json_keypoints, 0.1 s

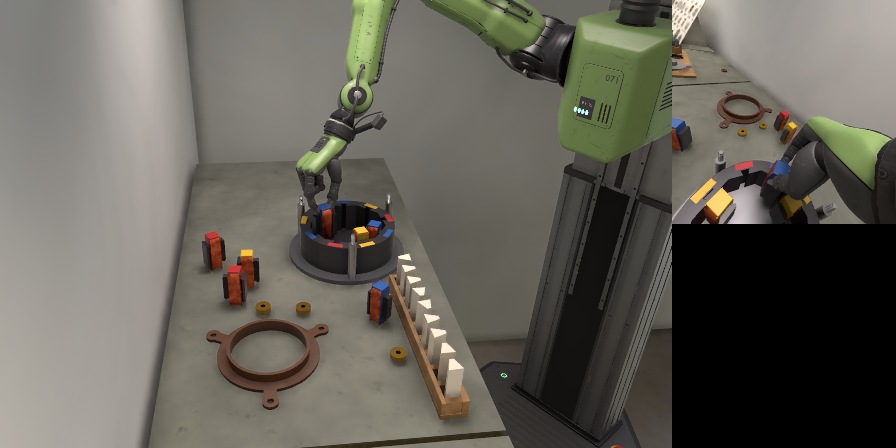R 526 -310 128, 4 21 -98, 99 -13 2, 6, tips 15 33 124, 16 63 125, 6 45 63, -10 43 56. Base. Camera 1224 531 725, -57 -65 -50, -76 65 2
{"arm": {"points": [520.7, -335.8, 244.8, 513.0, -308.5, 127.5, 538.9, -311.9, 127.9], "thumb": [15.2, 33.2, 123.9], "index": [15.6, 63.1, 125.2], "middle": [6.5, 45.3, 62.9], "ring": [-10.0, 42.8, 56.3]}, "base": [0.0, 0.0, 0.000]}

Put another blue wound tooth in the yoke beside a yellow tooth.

{"arm": {"points": [520.8, -335.9, 243.7, 516.1, -309.2, 126.4, 535.9, -311.8, 126.7], "thumb": [20.6, 71.0, 104.0], "index": [23.2, 24.2, 103.3], "middle": [6.4, 45.4, 62.9], "ring": [-10.0, 42.6, 56.7]}}
